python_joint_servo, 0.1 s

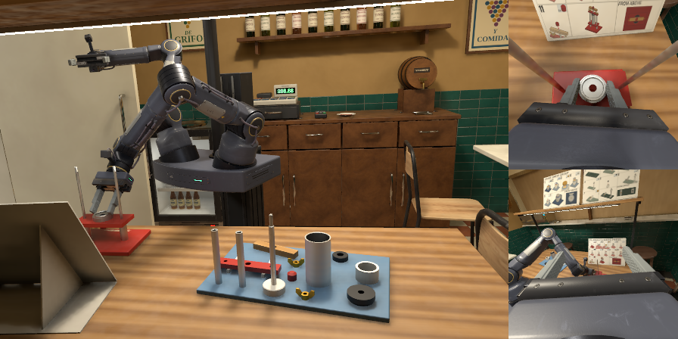R joints -2 -32 -43 103 50 87 89, 272 -356 558, 70 71 -7, 71 -71 -3, 110. L joints -11 67 30 102 66 -72 128, 533 -7 113, 69 21 -70, 30 -96 0, 50. Torso joints 571. Base. Camera 1171 990 491, -80 -55 -25, -55 83 -5
right.servo_j([-0.032, -0.559, -0.750, 1.802, 0.865, 1.514, 1.555])
right.gripper.move(0.110)
left.servo_j([-0.193, 1.176, 0.532, 1.774, 1.149, -1.265, 2.234])
left.gripper.move(0.050)
torso.move(0.571)
base.move(0.000, 0.000, 0.000)

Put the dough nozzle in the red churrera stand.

left.servo_j([-0.191, 1.178, 0.532, 1.771, 1.149, -1.261, 2.231])
left.gripper.move(0.068)
